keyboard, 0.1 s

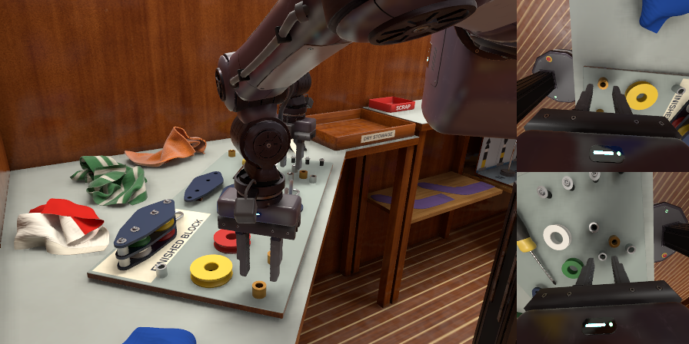R 86 353 949, 0 100 0, 90 0 -44, 32. L 2 353 492, 0 100 1, -96 0 28, 36. Base. Camera 416, 0 37 93, 100 0 0

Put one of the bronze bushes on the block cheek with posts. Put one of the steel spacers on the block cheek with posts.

R> f2 L> f2
